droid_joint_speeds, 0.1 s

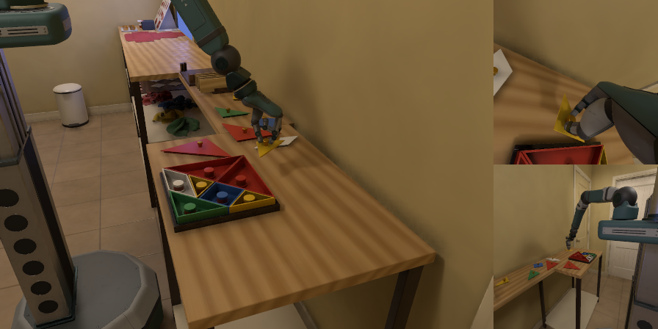R joints 34 72 75 -2 -3, 616 -358 107, -5 -1 -100, 85 -52 -4, 5, tips 15 33 124, 16 60 125, 6 44 63. Torso joints 908. Base. Camera 255 -1203 532, 30 82 -48, 94 -34 -1

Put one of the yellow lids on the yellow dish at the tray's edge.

[0.38, 0.02, -0.01, -0.04, 0.34, 1.00, 0.000, 0.000, 0.000, 0.000, 0.000, 0.000, 0.000, 0.000, 0.000, 0.000, 0.000, 0.000, 0.00]
